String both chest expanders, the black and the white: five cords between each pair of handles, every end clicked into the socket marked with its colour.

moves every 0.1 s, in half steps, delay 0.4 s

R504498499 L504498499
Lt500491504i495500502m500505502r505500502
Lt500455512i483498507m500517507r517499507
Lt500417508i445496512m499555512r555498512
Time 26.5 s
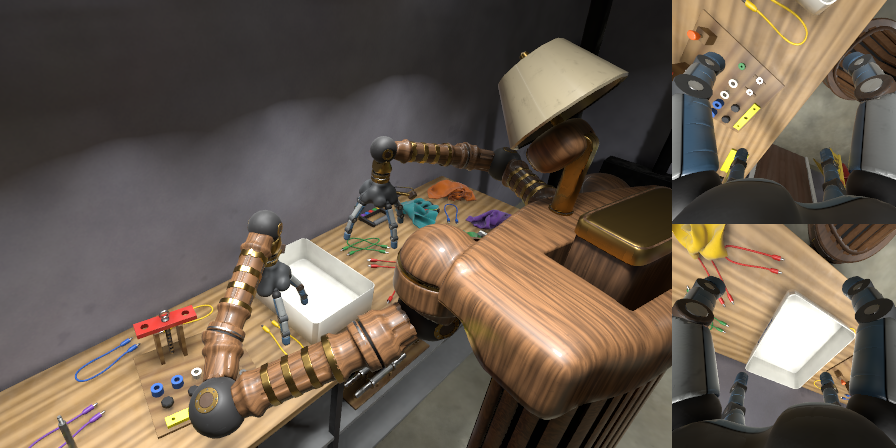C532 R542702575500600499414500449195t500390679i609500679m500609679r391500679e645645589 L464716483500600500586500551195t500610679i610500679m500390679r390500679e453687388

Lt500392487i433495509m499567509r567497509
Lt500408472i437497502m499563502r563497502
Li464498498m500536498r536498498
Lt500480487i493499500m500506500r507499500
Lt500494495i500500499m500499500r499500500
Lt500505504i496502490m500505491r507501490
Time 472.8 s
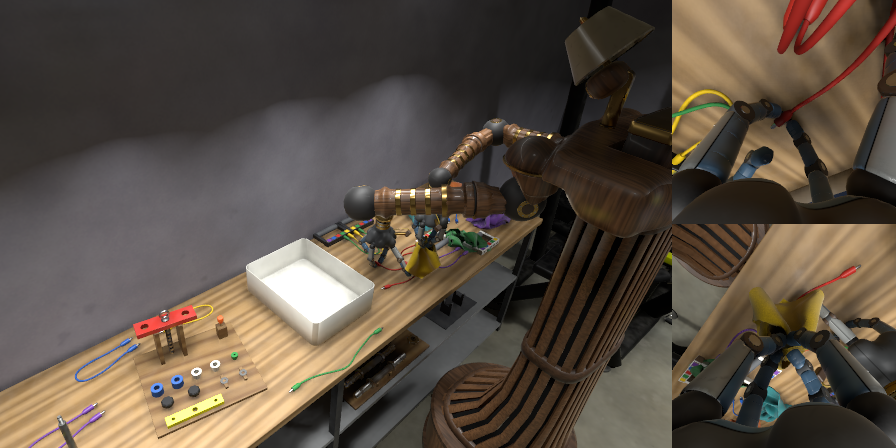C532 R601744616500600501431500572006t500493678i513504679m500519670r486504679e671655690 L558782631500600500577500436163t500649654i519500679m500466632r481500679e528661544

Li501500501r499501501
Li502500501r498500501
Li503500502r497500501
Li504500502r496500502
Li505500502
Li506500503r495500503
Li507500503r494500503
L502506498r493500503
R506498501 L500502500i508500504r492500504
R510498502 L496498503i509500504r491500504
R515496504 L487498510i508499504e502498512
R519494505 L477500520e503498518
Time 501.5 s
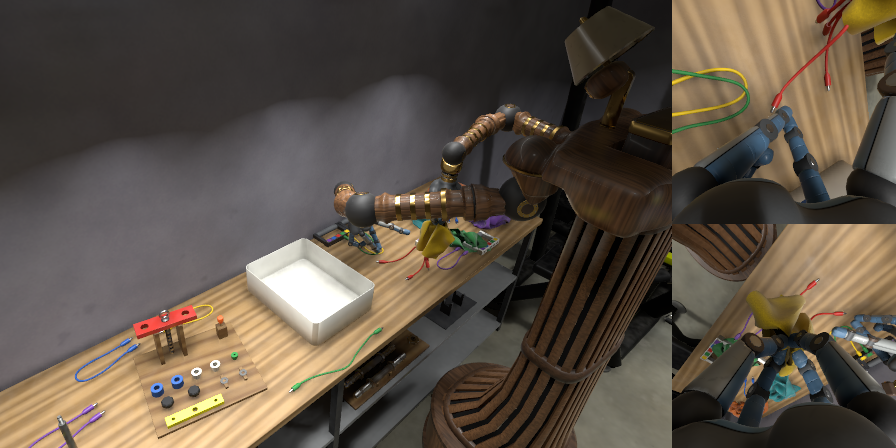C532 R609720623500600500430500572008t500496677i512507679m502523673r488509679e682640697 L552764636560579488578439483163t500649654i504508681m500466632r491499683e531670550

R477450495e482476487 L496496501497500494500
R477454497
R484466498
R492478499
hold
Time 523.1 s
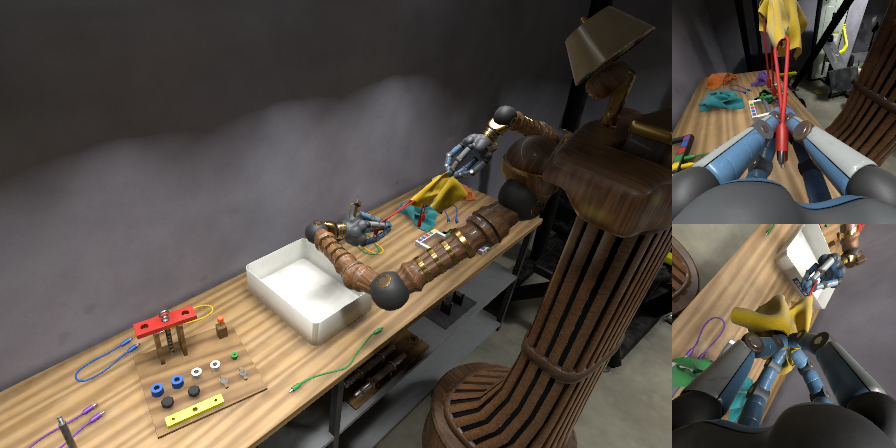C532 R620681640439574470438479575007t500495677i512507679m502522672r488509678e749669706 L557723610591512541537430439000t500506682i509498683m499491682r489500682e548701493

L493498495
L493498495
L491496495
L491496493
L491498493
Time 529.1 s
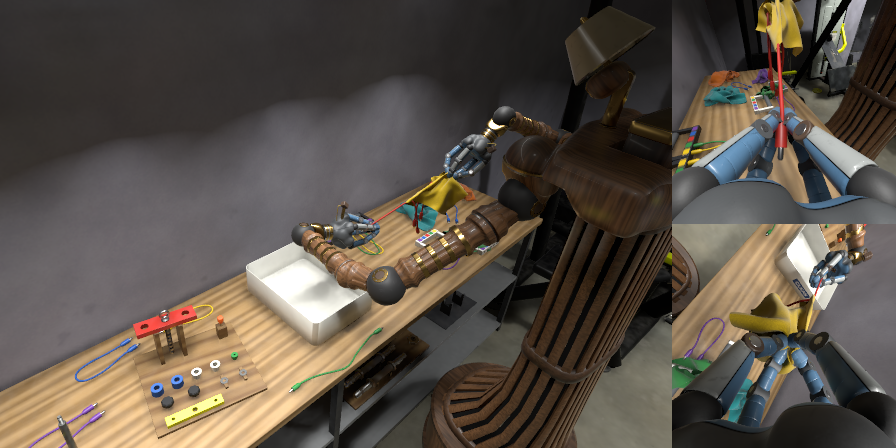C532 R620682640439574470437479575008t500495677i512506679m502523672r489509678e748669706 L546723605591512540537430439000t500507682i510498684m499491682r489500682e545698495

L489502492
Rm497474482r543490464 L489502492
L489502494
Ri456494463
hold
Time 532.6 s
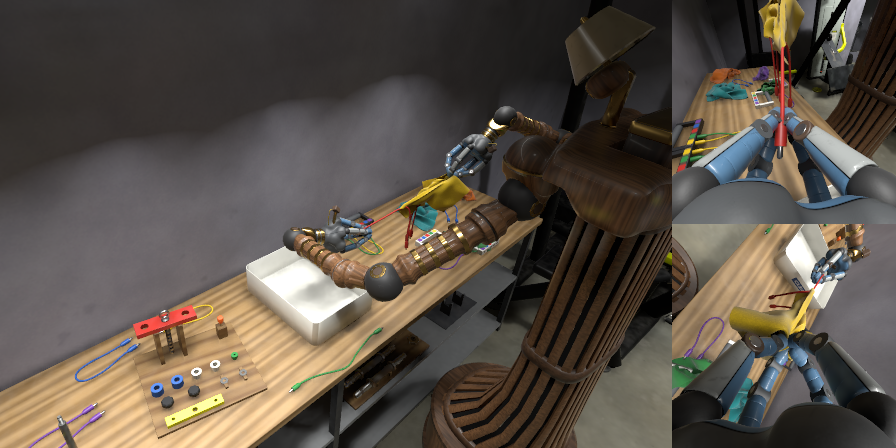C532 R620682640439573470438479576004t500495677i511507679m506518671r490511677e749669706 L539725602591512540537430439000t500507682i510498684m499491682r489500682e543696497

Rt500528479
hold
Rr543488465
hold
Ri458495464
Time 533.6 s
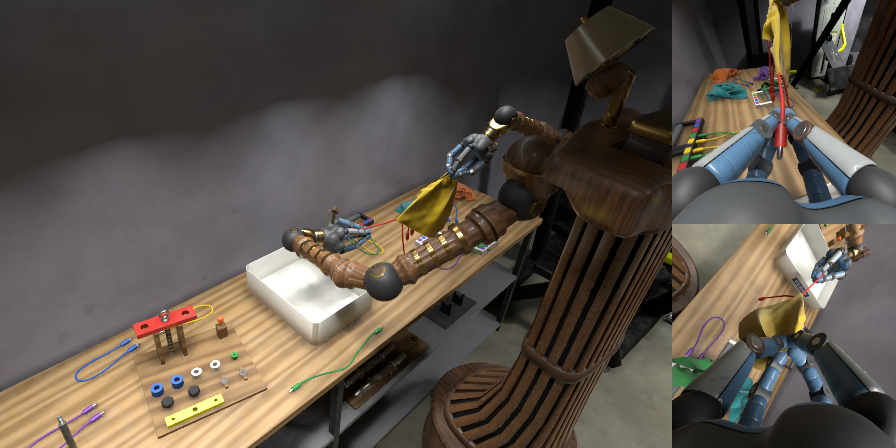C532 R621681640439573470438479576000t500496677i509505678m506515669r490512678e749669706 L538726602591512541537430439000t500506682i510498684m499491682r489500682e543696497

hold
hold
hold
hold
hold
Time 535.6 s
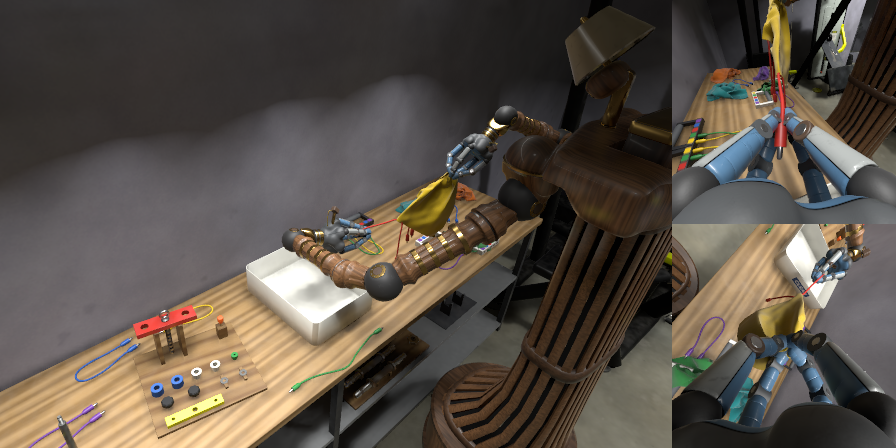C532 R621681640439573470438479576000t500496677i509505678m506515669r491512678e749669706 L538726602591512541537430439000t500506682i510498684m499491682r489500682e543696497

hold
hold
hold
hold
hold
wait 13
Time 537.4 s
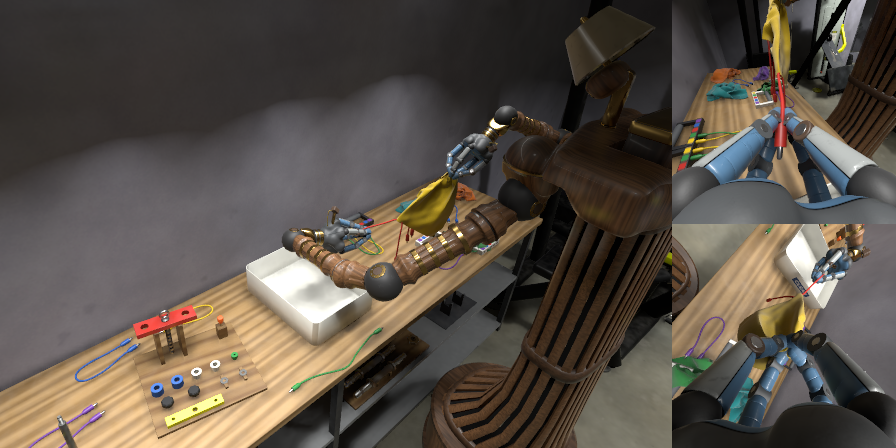C532 R621681640439573470438479576000t500496677i509505678m506515669r491512678e749669706 L538726602591512541537430439000t500506682i510498684m499491682r489500682e543696497

hold
hold
hold
hold
hold
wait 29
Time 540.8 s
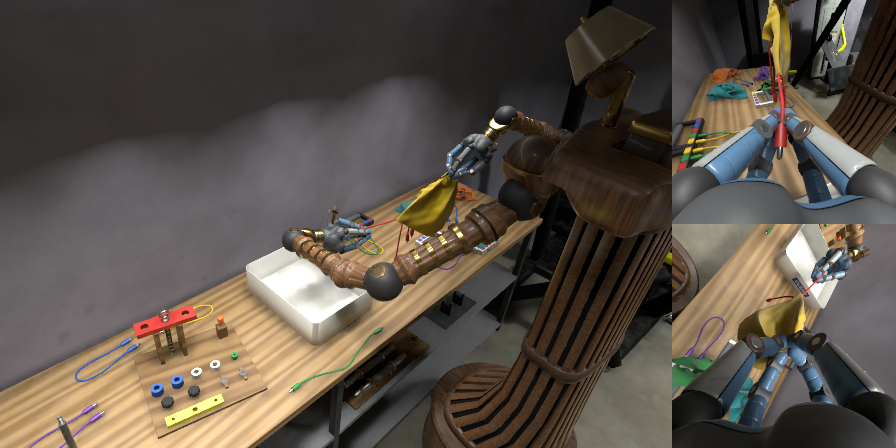C532 R621681640439573470438479576000t500496677i509505678m506515669r491512678e749669706 L538726602591512541537430439000t500506682i510498684m499491682r489500682e543696497

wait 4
R504500499500502500500 L499490510497504508500
R504500499502504498500 L495482523496508517500
R506500501501504496500 L491474538493510523500
R504502501501504496500 L489470546490512528500
R504502499501504496500 L489466550491514532500e456426555
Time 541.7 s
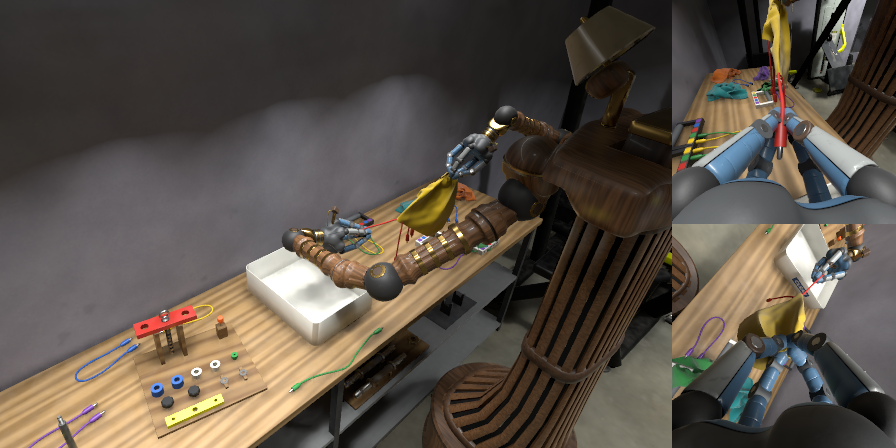C532 R621681640439573470438479576000t500496677i509505678m506515669r491512678e749669706 L538726602591512541537430439000t500506682i510498684m499491682r489500682e543696497

R506502499503506493500 L491464550491514534500
R506502499503506492500 L491464548493514531500
R506502499503506493500 L493466550493514531500
R506504499501506494500 L495468551493514533500
R506504499501506494500 L498468553495516533500e482432567
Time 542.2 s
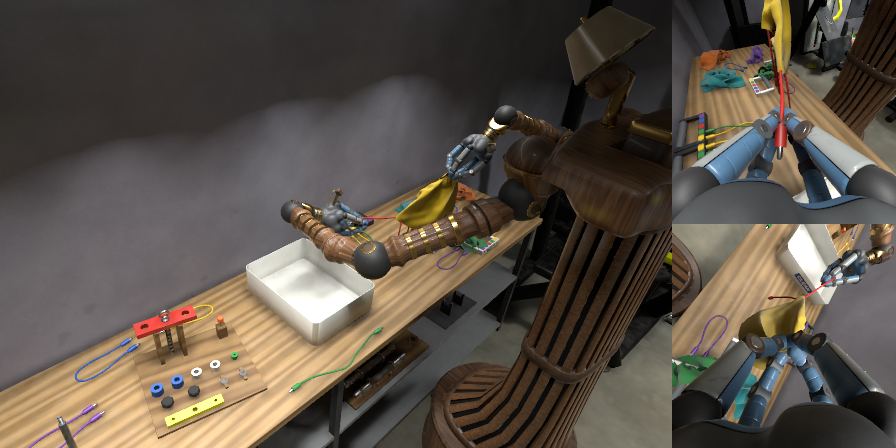C532 R621682641441576473440480578000t500496677i509505678m506515669r491512678e748666707 L535720612589535529545435439000t500506682i510498684m499491682r489500682e534682508

R504504499503506493500 L500470557496516531500e486432571
R504502499503506493500 L505470558496516531500
R504502499503506493500 L507472558497516533500
R506504499503506493500 L509472559499516533500
R506504499501506492500 L513472561500518530500
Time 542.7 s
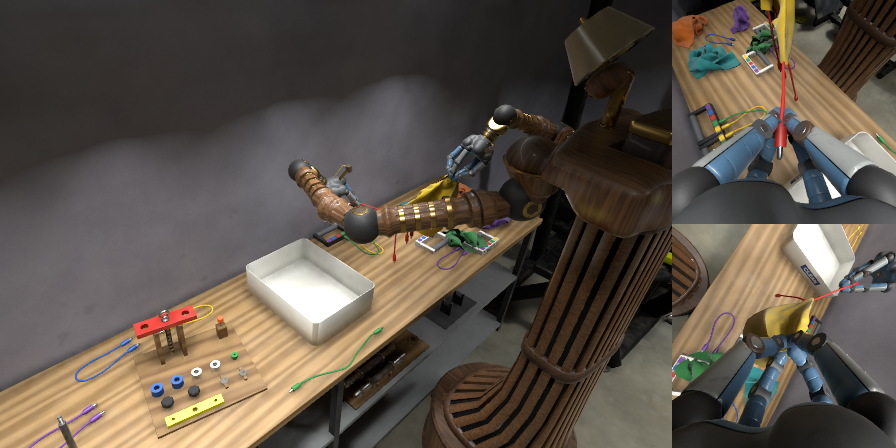C532 R622684641445580478443483581000t500496677i509505678m506515669r491512678e744661708 L532713625577562513554446436000t500506682i510498684m499491682r489500682e527663524

R506502499501506492500 L515474562500520530500
R504502499503504493500e484478502 L518478566502520530500e511450577
R504504499503504493500 L522480566502520530500e517452572
R504504499503506493500 L526480565504520528500e519460574
R504502499501506494500 L528482565506522525500
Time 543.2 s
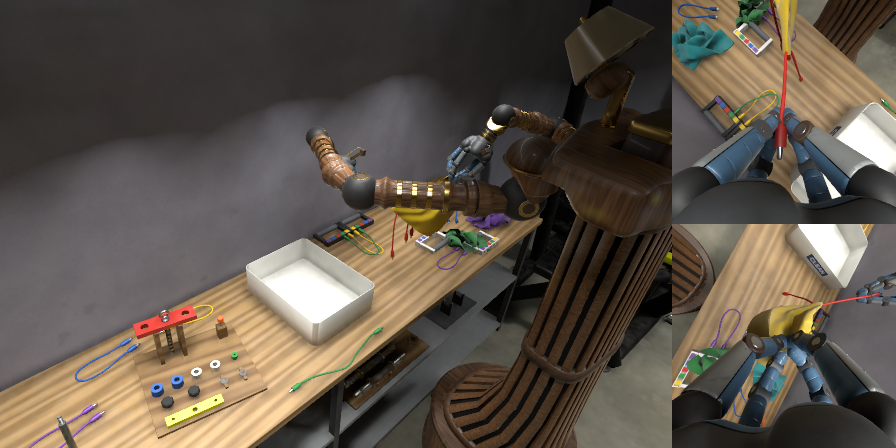C532 R622685641449584483447485583000t500496677i509505678m506515669r491512678e740656709 L532706642557582500557461427000t500506682i510498684m499491682r489500682e526648542

R504502497501506494500 L530486564505522523500
R506504497503506493500 L533492562505522523500
R504502499503506493500 L537494561507522521500e525484563
R504502499503506492500 L539496561507522517500e529484560
R504504497503506492500 L541496559508520515500e529488560
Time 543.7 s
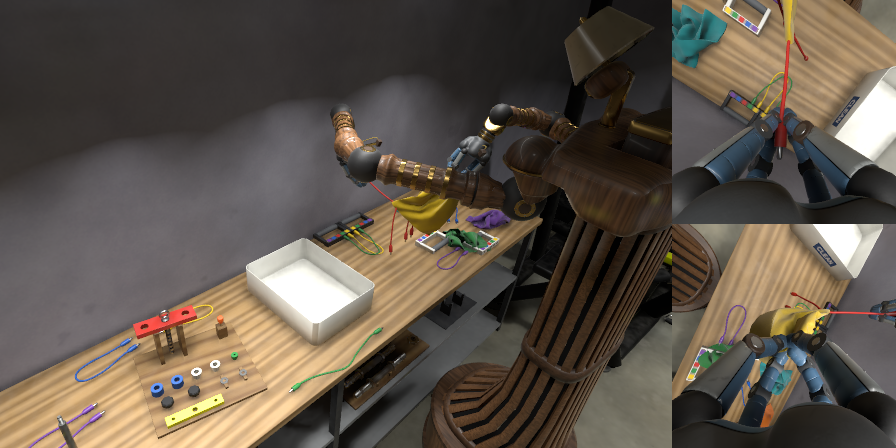C532 R623687642454588487450487586000t500496677i509505678m506515669r491512678e736651710 L536702660533594494549477416000t500506682i510498684m499491682r489500682e530636561

R504504497501506494500 L543498556508520515500e529496556
R502502500501506494500 L544498554506520513500e530498554
R504504499503506493500 L546500554506520511500e532500554
R504504497503506493500 L548504552505518509500e534500554
R502502498503506493500 L550504549505516507500e536500551
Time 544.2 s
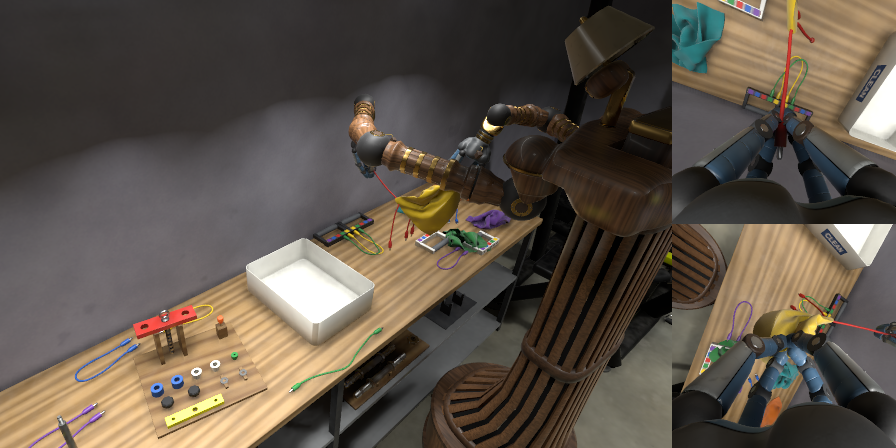C532 R623688642461592492455489588000t500496677i509505678m506515669r491512678e730646710 L546701679513599494531490405000t500506682i510498684m499491682r489500682e538630580

R502502498503504493500 L549502547507516507500
R502502498501504494500 L549502545505516505500
R501500496501504496500 L539502535505514503500
R502500498501502496500 L528502522503510504500
R502500498 L511500508
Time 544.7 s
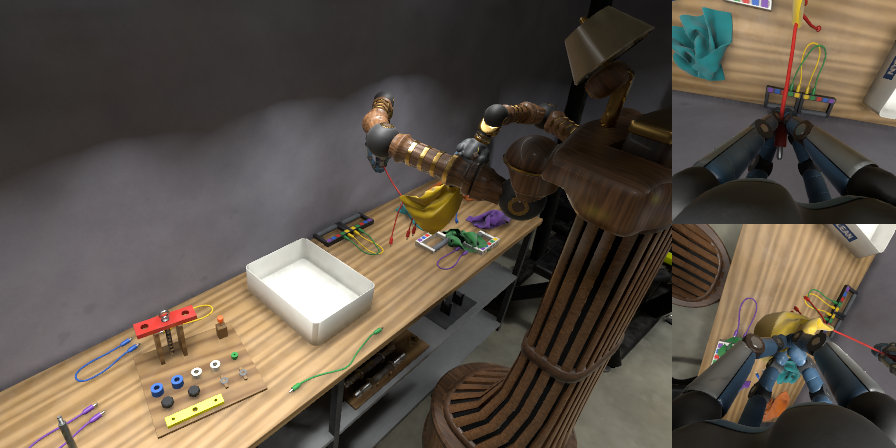C532 R624690642466594495459489591000t500496677i509505678m506515669r491512678e726643710 L558702693504600497516496401000t500506682i510498684m499491682r489500682e545629591

L504498499502500502500
hold
hold
L502498498
hold
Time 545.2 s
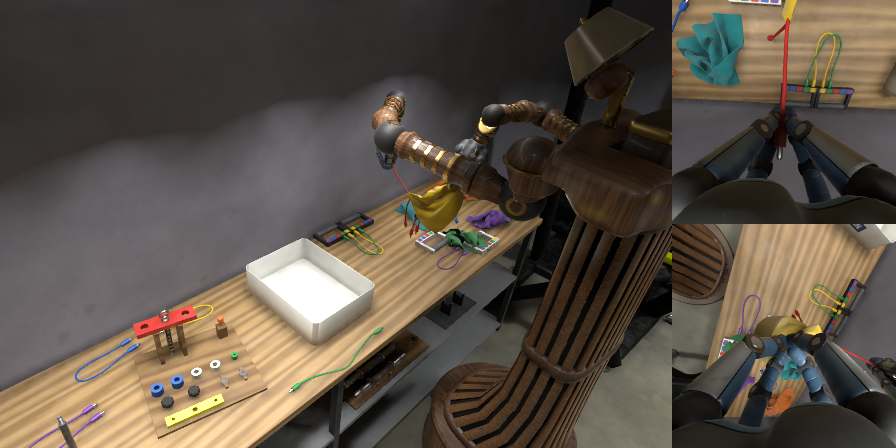C532 R624690642470595497461490591000t500496677i509505678m506515669r491512678e724641710 L566703702500600499505499400000t500506682i510498684m499491682r489500682e551630599

hold
hold
hold
hold
R499498496 L499498496
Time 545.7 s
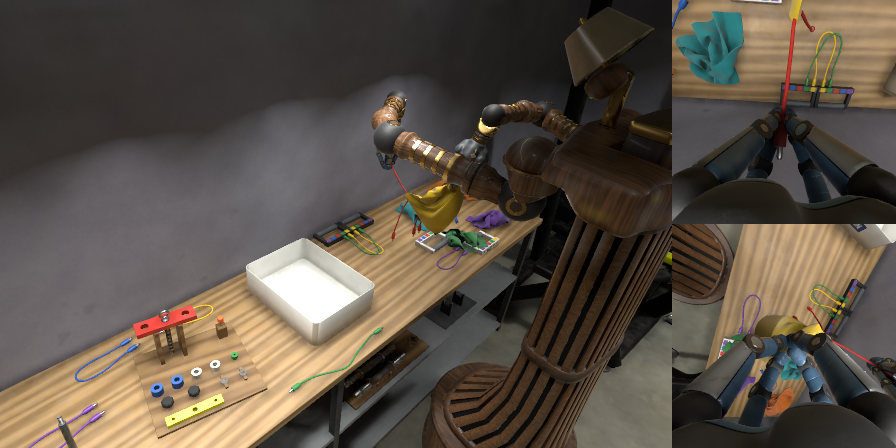C532 R624691642470595497461490591000t500496677i509505678m506515669r491512678e724641710 L566703702499600500505500400000t500506682i510498684m499491682r489500682e551630598

R499498494
L499498496
hold
hold
hold
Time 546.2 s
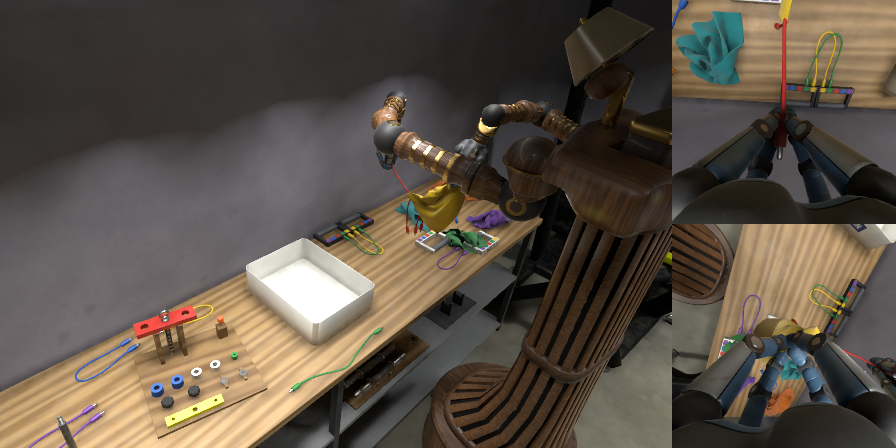C532 R624690642470595497461490591000t500496677i509505678m506515669r491512678e723641710 L566703702499600500505500400000t500506682i510498684m499491682r489500682e551630598

hold
hold
hold
hold
hold
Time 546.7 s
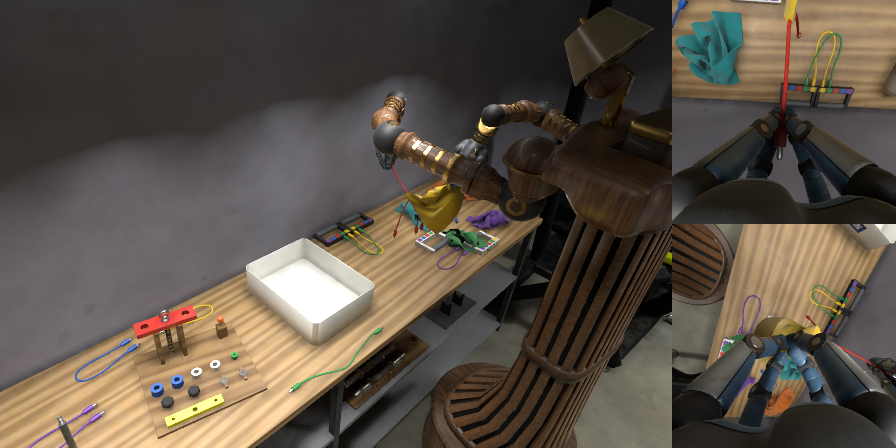C532 R624690642470595497461490591000t500496677i509505678m506515669r491512678e723641710 L566703702499600500505500400000t500506682i510498684m499491682r489500682e550630598

hold
hold
hold
hold
hold
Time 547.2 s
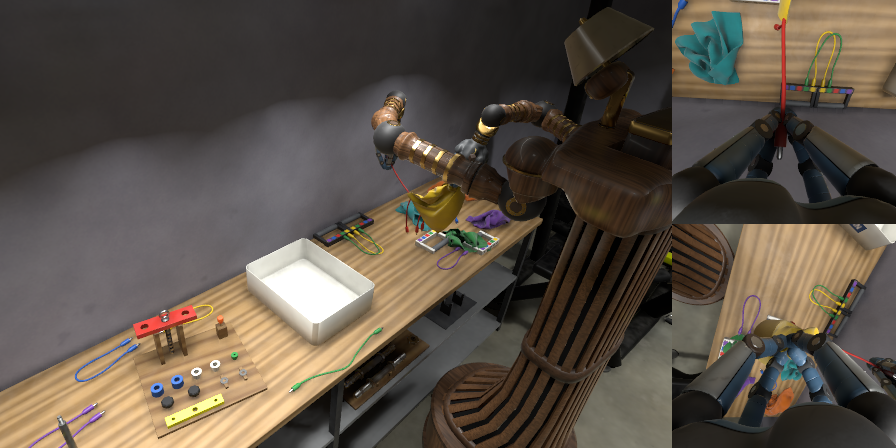C532 R624690642470595497461490591000t500496677i509505678m506515669r491512678e723641710 L566703702499600500505500400000t500506682i510498684m499491682r489500682e550630598

hold
hold
hold
hold
hold
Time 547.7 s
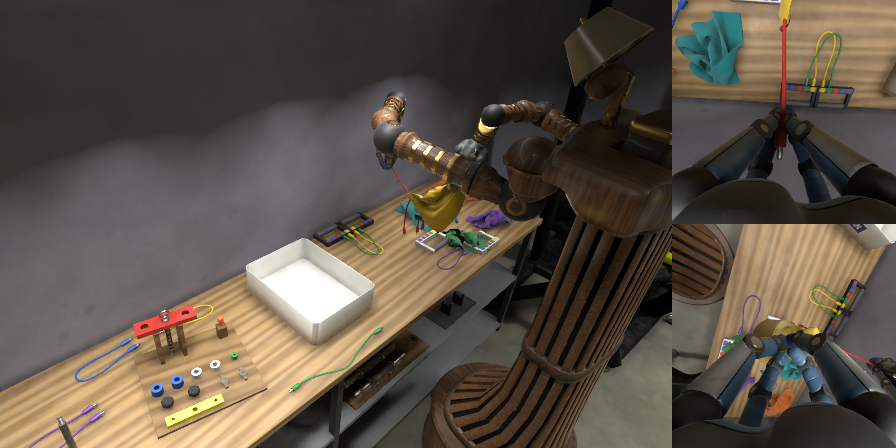C532 R624690642470595497461490591000t500496677i509505678m506515669r491512678e723641710 L566703702499600500505500400000t500506682i510498684m499491682r489500682e550630598

hold
hold
hold
hold
hold
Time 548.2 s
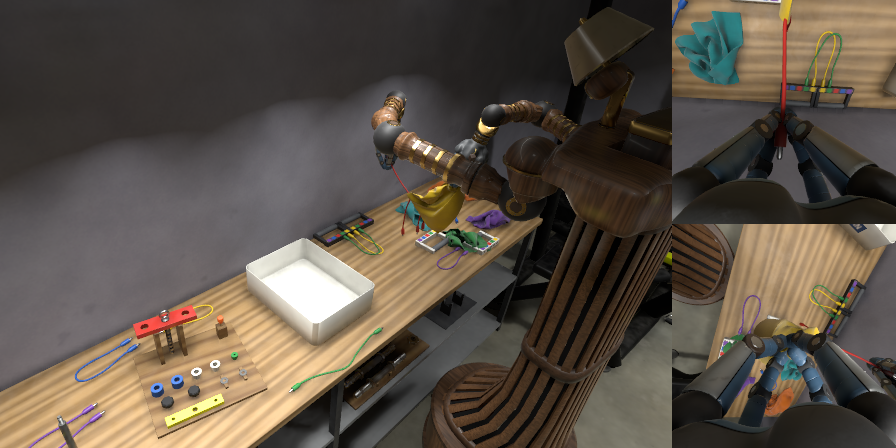C532 R624690642470595497461490591000t500496677i509505678m506515669r491512678e723641710 L566703702499600500505500400000t500506682i510498684m499491682r489500682e550630598

hold
hold
hold
hold
hold
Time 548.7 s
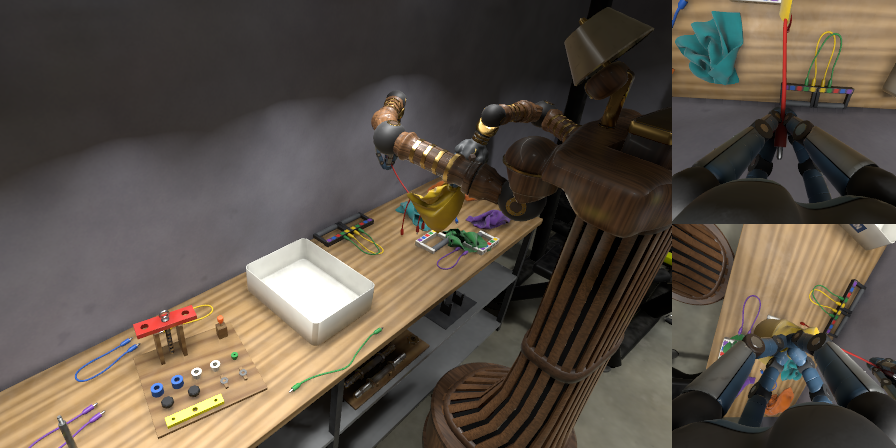C532 R624690642470595497461490591000t500496677i509505678m506515669r491512678e723641710 L566703702499600500505500400000t500506682i510498684m499491682r489500682e550630598

hold
hold
R488510504501502496500 L499506504500502500500
R477522509502502490500 L496514511
R473528512504500487500e456492492 L494520513500502498500
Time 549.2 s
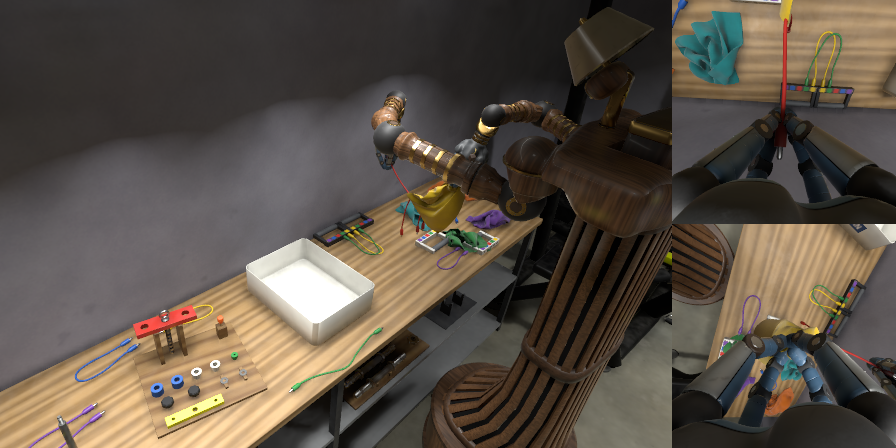C532 R624690642470595497461490591000t500496677i509505678m506515669r491512678e723641710 L566703702499600500505500400000t500506682i510498684m499491682r489500682e550630598

R471526512504500487500e461490494 L494518511
R473526510504500487500 L496518511502502500500e515512520
R475526510504500487500 L497518508e513516518
R475522506504500489500 L495512507500502502500e512516514
R475528498504502489500 L490522501e512518514
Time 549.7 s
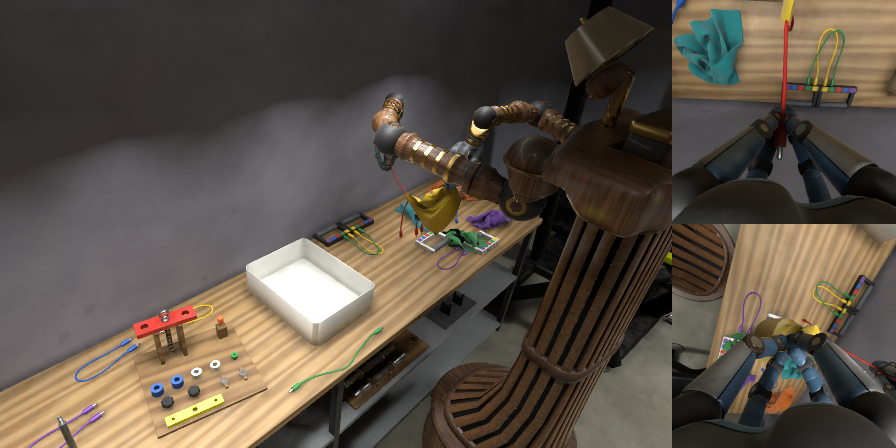C532 R620695644476597499461491592000t500496677i509505678m506515669r491512678e717640709 L565706704500600500504500400000t500506682i510498684m499491682r489500682e552632600

R472526490505502491500 L485524496502498500500
R471526480505500491500 L480526489502496500500
R470526472503500492500 L475528483500494500500
R469526466503500492500 L476532477500492500500
R470526464503500493500 L476532477500492500500
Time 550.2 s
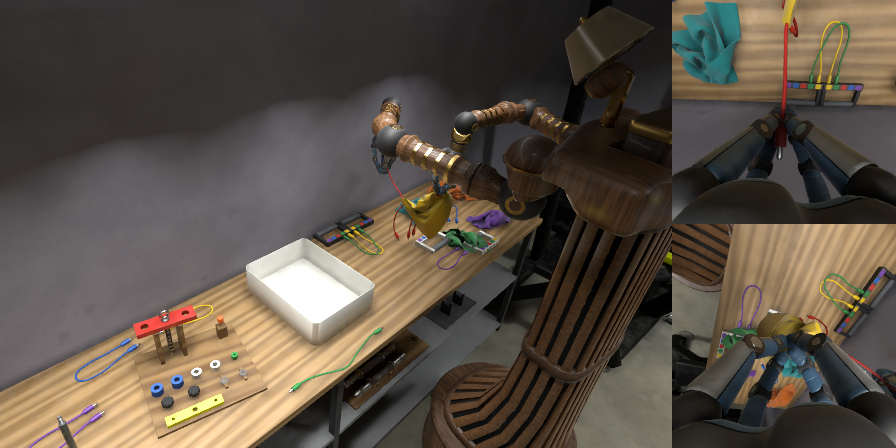C532 R613703647488599502460493591000t500496677i509505678m506515669r491512678e705639706 L563712707500600499502499400000t500506682i510498684m499491682r489500682e554635603

R470526464503500493500 L474530478500494500500
R471528466503500493500e443508472 L475530479500494500500e490516489
R471528466503500493500e445504472 L475532479500492500500
R473528468503500493500 L474530478500492502500
R478530471501500494500 L476532477502494500500
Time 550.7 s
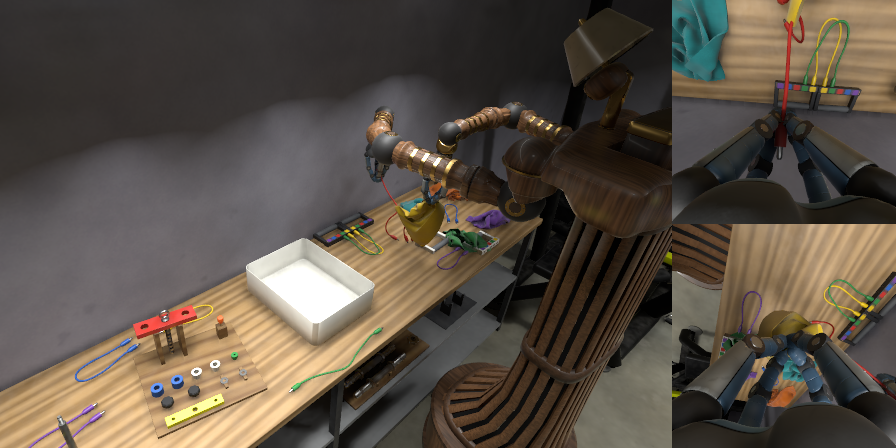C532 R604711639496600505460494591000t500496677i509505678m506515669r491512678e688641700 L556721703500600500508500400000t500506682i510498684m499491682r489500682e550640599

R482534476501500496500 L476530477502494500500
R487538480502500498500 L476532477
R491540483 L479530479500496500500
R496542484500500500500 L479530479e497518496
R496542484 L479532479498496502500
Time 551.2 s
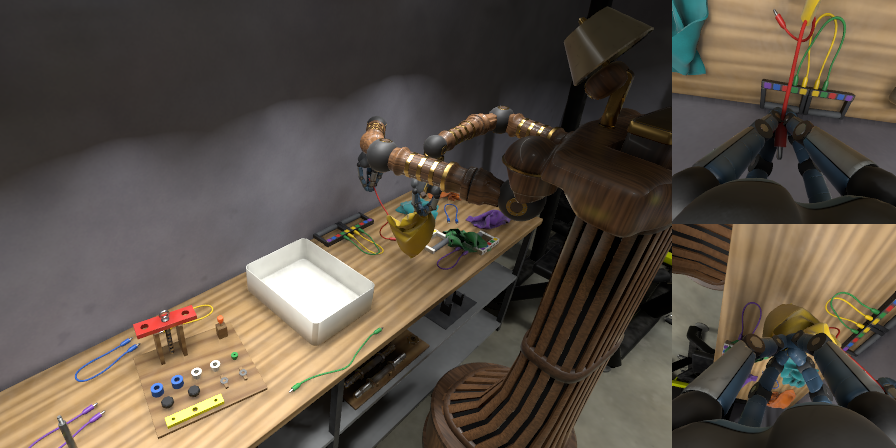C532 R596720630505600507459496591000t500496677i509505678m506515669r491512678e671645691 L547731697501600500516500401000t500506682i510498684m499491682r489500682e545646592

R494542485502500498500 L476530477500496502500
R494544487 L478532475500496500500
R494540485e486520488 L476530477500496500500
R500542488500500500500 L479530479e497520494
R503542493 L481528481500496500500e499516496
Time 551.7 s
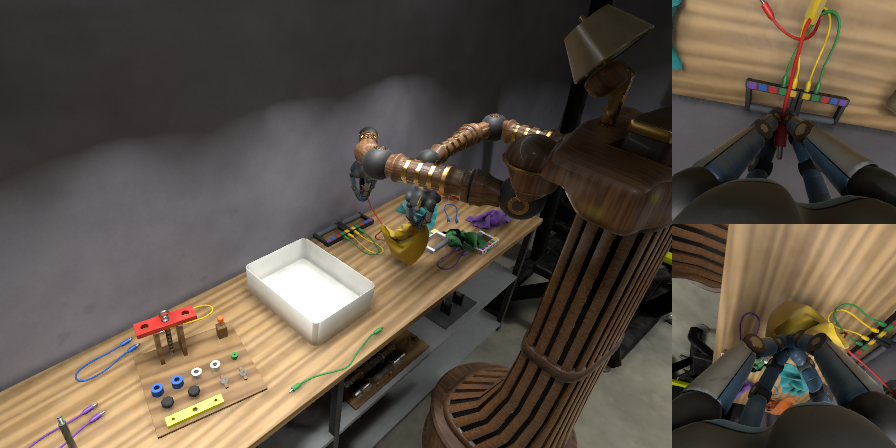C532 R593731626506600508459496591000t500496677i509505678m506515669r491512678e667650688 L541739691500600500519500402000t500506682i510498684m499491682r489500682e543649588

R510544502500500500500 L485526484500494500500e502516498
R519546507 L488530486500494502500
R524546513 L490528487500496502500
R527548516 L490526487500496500500
R527548518 L490526487500494500500
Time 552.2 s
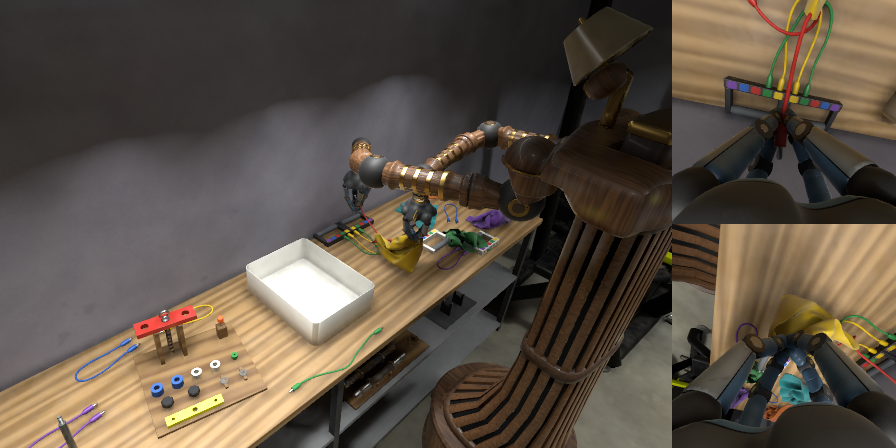C532 R591744623508599508459496591000t500496677i509505678m506515669r491512678e664656684 L534749685501600500522500403000t500506682i510498684m499491682r489500682e540654583

R529548518e524526511 L492526489500494500500
R529546518e522518511 L492526489500494500500
R529546518 L490526489
R526542514 L492524489500496502500
R522534513 L495520491500496502500
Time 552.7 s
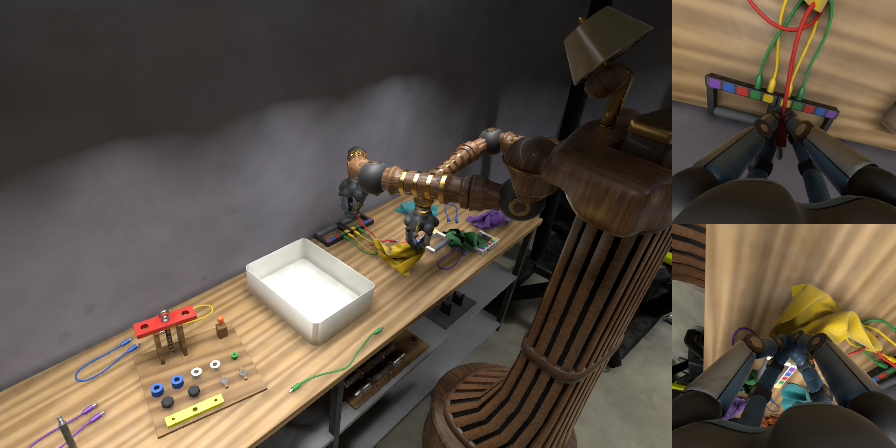C532 R597757627508599508459496591000t500496677i509505678m506515669r491512678e669665686 L530757682501600500527500404000t500506682i510498684m499491682r489500682e540659581

R516524510 L497512494
R511514506 L499506496500498500500
R507504503
hold
hold
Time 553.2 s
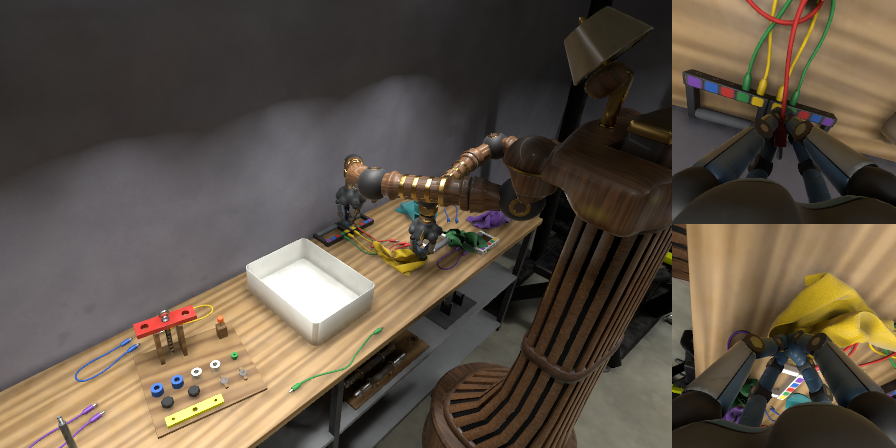C532 R603770631508599508459496591000t500496677i509505678m506515669r491512678e675670689 L527765679500600500531500405000t500506682i510498684m499491682r489500682e540663580

hold
hold
hold
hold
hold
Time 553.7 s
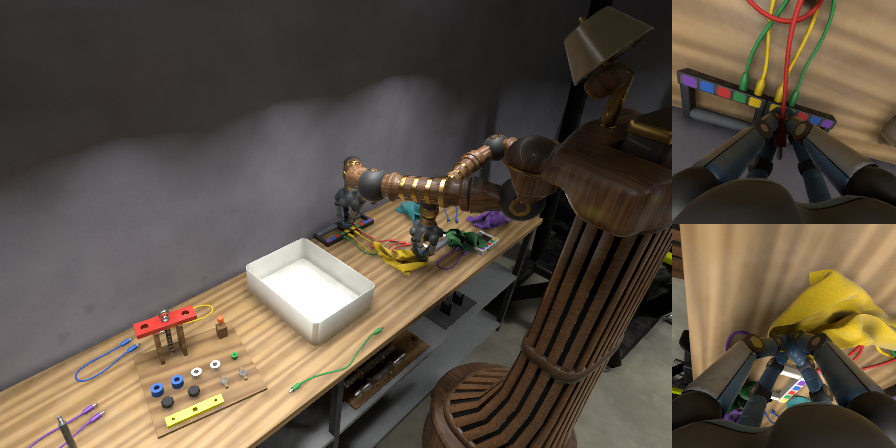C532 R605772632508599508459496591000t500496677i509505678m506515669r491512678e676671689 L527766679500600500532500405000t500506682i510498684m499491682r489500682e540664580

hold
R504500501 L504496501
hold
hold
hold
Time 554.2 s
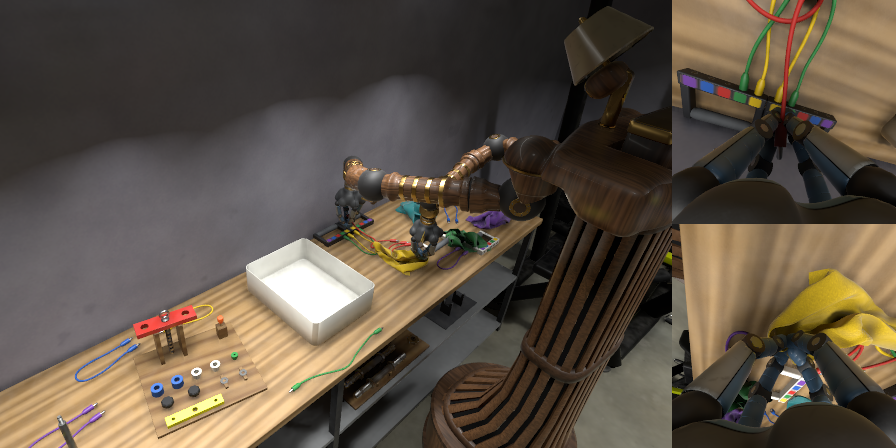C532 R605772632508599508459496591000t500496677i509505678m506515669r491512678e676671689 L527766679500600500532500405000t500506682i510498684m499491682r489500682e540664580

hold
hold
hold
hold
hold
hold
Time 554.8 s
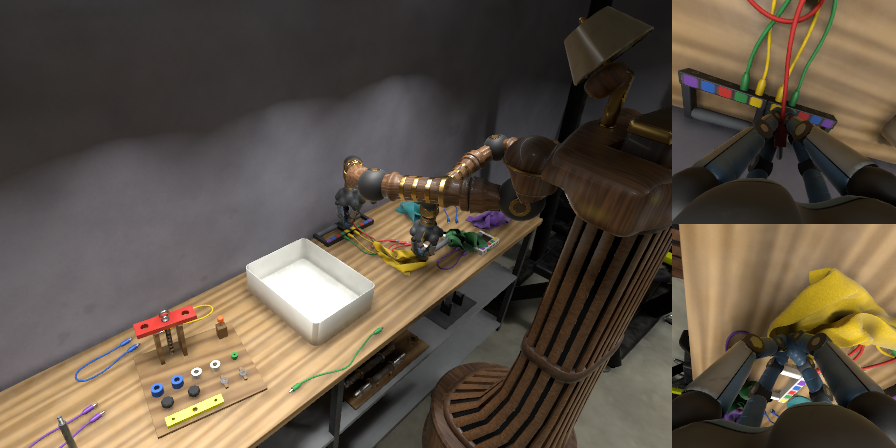C532 R605772633508599508459496591000t500496677i509505678m506515669r491512678e676672690 L527766679500600500532500405000t500506682i510498684m499491682r489500682e540664580

R502500500 L500500488500492500500
R500502500 L496502474502484500500e491502481
R500504500 L492504461502478500500e485500468
R500504498 L491506451500474500500e484502462
R500506498 L492510449500472500500e485506464
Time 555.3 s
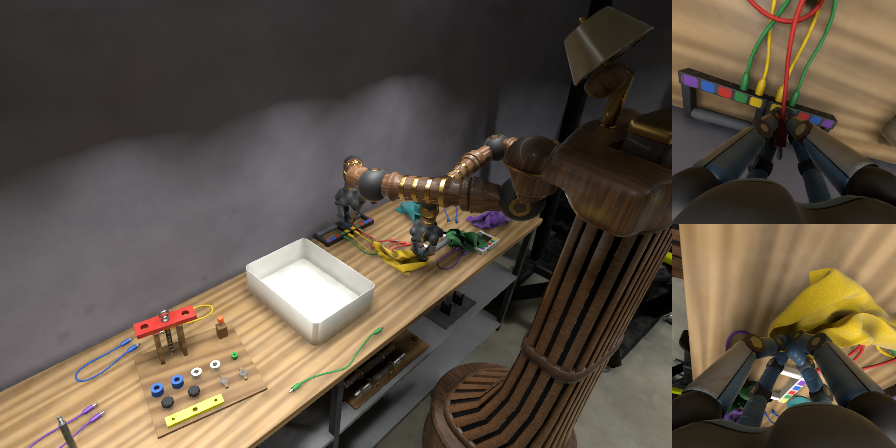C532 R605772633508599508459496591000t500496677i509505678m506515669r491512678e676672690 L527766679500600500532500405000t500506682i510498684m499491682r489500682e540664580

R498508500 L495512452500472500500
R498508500 L498516456500474500500
R498508500 L502520459498476500500
R498508498 L503522463498478500500
R498508498 L505524467500480500500
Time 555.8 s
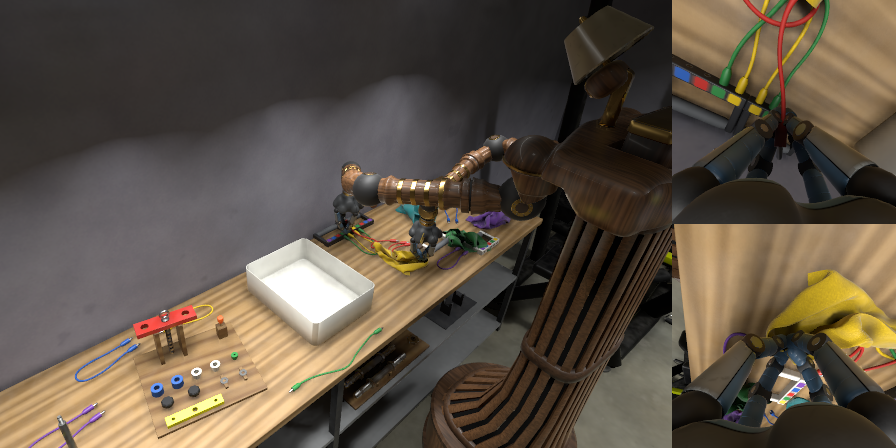C532 R604773632508599508459496591000t500496677i509505678m506515669r491512678e676672689 L525768669500600501552500415000t500506682i510498684m499491682r489500682e535663569

R500506498 L505526469500482500500
R500504500 L504526473500484500500
R500504500 L504524483500490500500e503516495
R500502500 L505520493e505510509
L504510499
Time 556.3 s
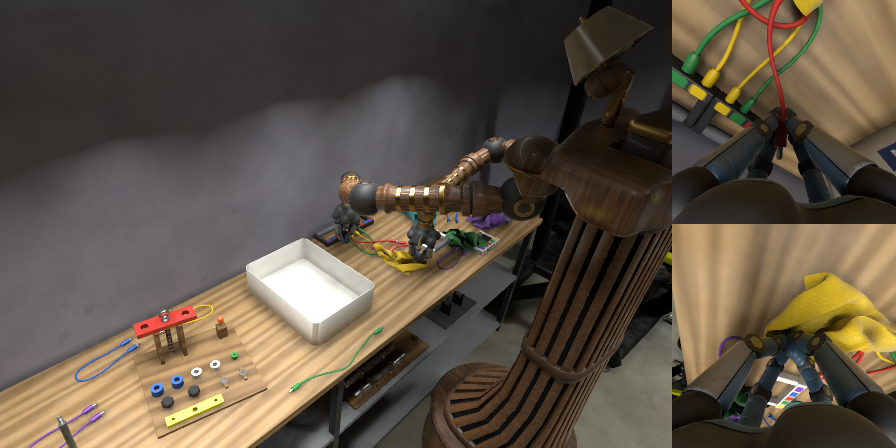C532 R603776633508599508459496591000t500496677i509505678m506515669r491512678e675674688 L524774658500600500570500429000t500506682i510498684m499491682r489500682e532666560

R502500500
hold
hold
hold
Ri458496464m496483488r543488464 Lt500462474i445502456m501549458r549500457
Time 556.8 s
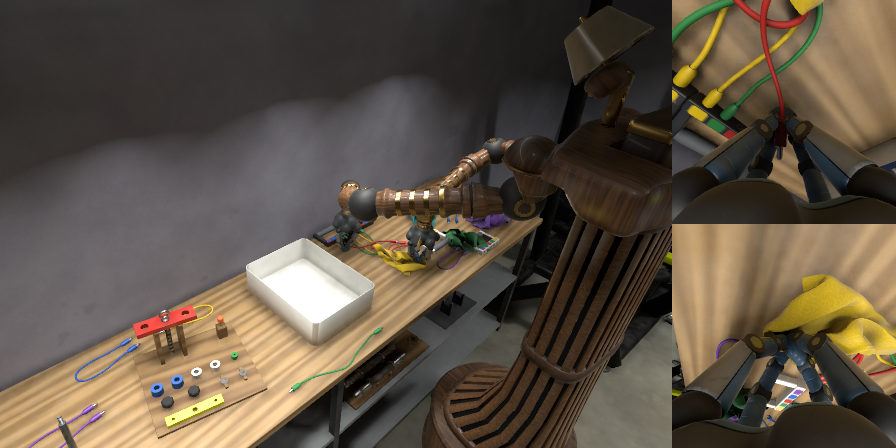C532 R602777633508599508459496591000t500496677i509505678m506515669r491512678e675674687 L525780654500600500575500434000t500506682i510498684m499491682r489500682e532669557

Rt500518486i469496475m496489494r531488475 Lt500473483i459502471m501535474r537500469
Rt500491500i496496492m496503504r504488493 Lt500496493i489502488m501507489r505500491
Rt500478501i519496500m497515509r481489500 Lt500523497i519503497m501479498r479501499
Rt500475502i523497501m496518511r476489502 Lt500526499i524503496m502476498r475501501
Rt500477501i522499503m495518509r474493503 Lt500522500i523502499m502478500r481500500
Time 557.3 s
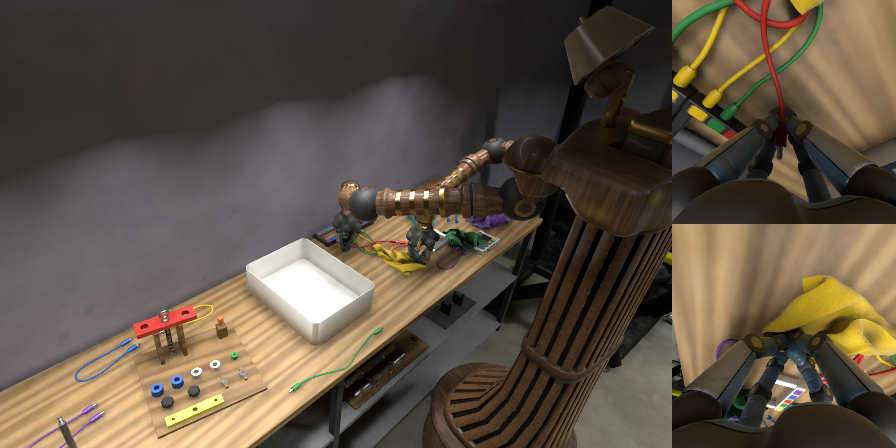C532 R602777633508599508459496591000t500496677i509505678m506515669r491512678e675675687 L525780654500600500575500434000t500506682i510498684m499491682r489500682e532669557

Rt500490501i511499502m497507503r488498502 Lt500511500i514500500
Rt500498500i503500501m498501500r497500501 Lt500504499i505500500
Rt500501500m500497499r500501500
Rt500506498i492500497m500489496r508501497
Rt500510496i485500494m500483493r514500494
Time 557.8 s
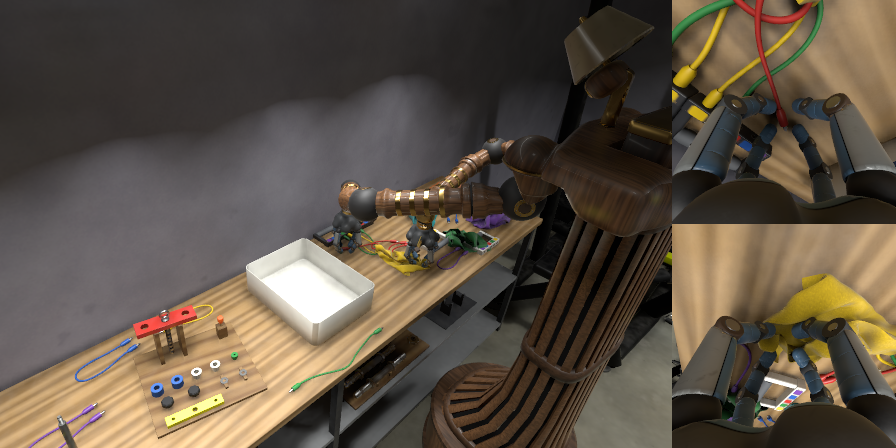C532 R602777633508599508459496591046t500467679i531500678m501533680r468499678e675675687 L525780654500600500575500434042t500531680i531500679m500469679r467500680e532669557

Rt500510496i486500493m500485493r514500494
Rt500505498i493500497m500493497r507500497
Rt500500501i501500501m500501501r499500501
Rt500497502i505500503m500505503r495500503
Rt500497502i506500504m500506504r494500504
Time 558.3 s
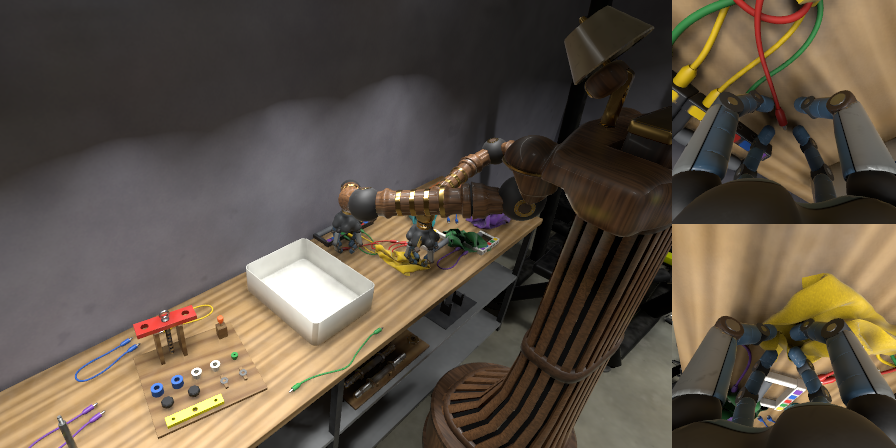C532 R602777633508599508459496591027t500474676i522500675m500521675r475500675e675675687 L525780654500600500575500434048t500534679i534500679m500466679r466500679e532669557

Ri505500503
Rt500498501m500504502r497500502
Ri502500501r498500501
Ri502500501m500502501r498500501
Rt500499501
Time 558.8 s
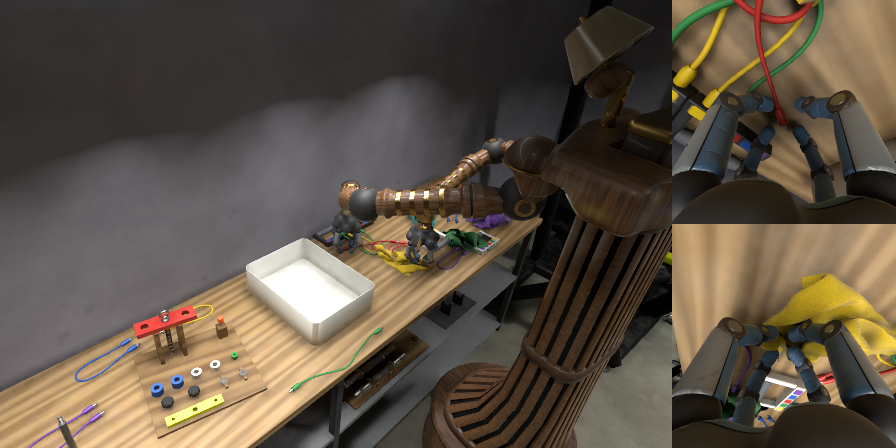C532 R602777633508599508459496591027t500474677i523500676m500521676r475500676e675675687 L525780654500600500575500434048t500534679i534500679m500466679r466500679e532669557

hold
R502492500m500501501r499500501 L504490499
R502480500e496486503 L504480499
R504458499r499500500e495472507 L502462500500498500500
R504436499 L502446500
R502420500t500496500i505500501m500506500r497500500 L506434497500486500500
R502414500e499458510 L512432496500468500500e492468497
R502412500e498452510 L513434494500452500500e493466495
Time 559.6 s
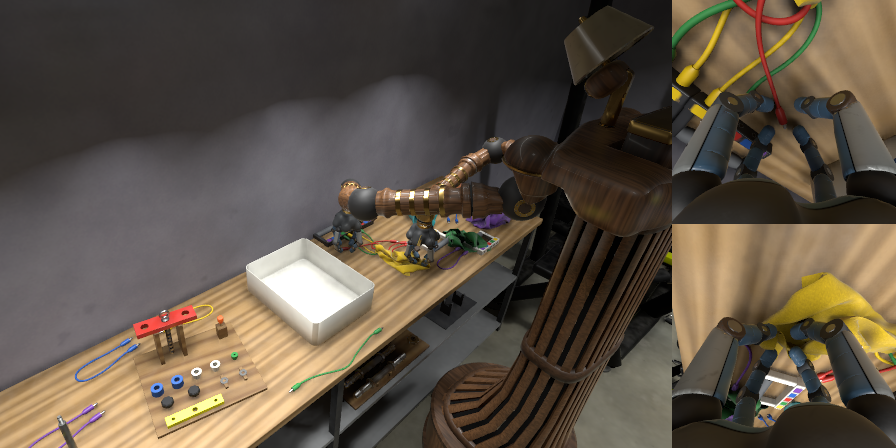C532 R602775633508599508459496591034t500472678i526500678m500525678r471500679e674673688 L525779654500600500575500434048t500534679i534500679m500466679r466500679e532668557

R504412499i502500500e499454510 L517438493500442500500e495474495
R507412503e504452512 L519440493500438498500e495476497
R509408507e510454513 L519442493500438498500
R514404510498500500500e518456515 L517442493500438500500
R518402513496500503500e527452520 L519446493498440500500
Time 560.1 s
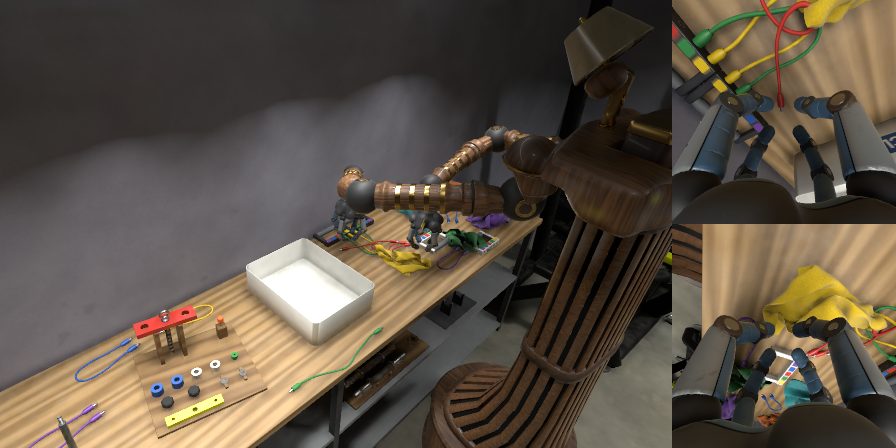C532 R602752633508599508459495591043t500468678i531500679m500531678r469500679e675659692 L527760653499600501591501459048t500534679i534500679m500466679r466500679e529658552

R523400519496500503500e533452521 L518454495498452498500
R526396522496500503500e539450520 L512466496500466498500e500498498
R526396524494500503500e541450520 L506480497500480500500e500504502
R528398522494500503500e545456520
R530398526496502503500e547452517
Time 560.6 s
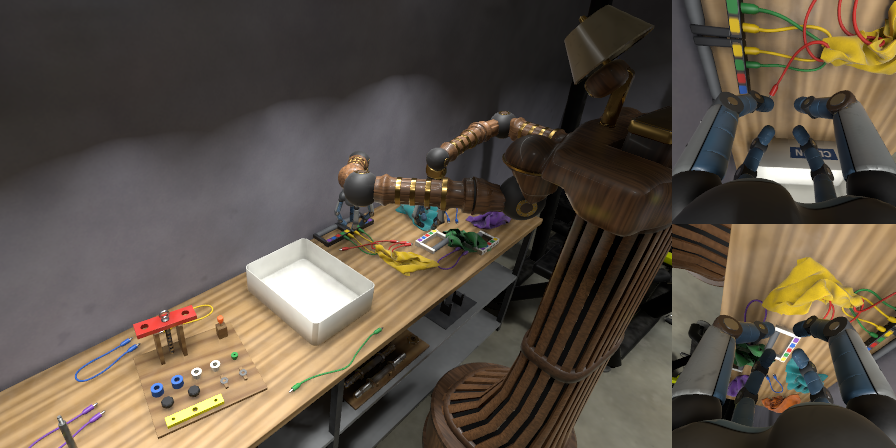C532 R604728635506600507459496591044t500468678i531500679m500531678r468500679e680648696 L531746652499600500599501511048t500534679i534500679m500466679r466500679e527651550

R535402531496502503500
R540404537496500503500
R549412543496500501500
R556424552e571472518
R563434559498500500500e585466516
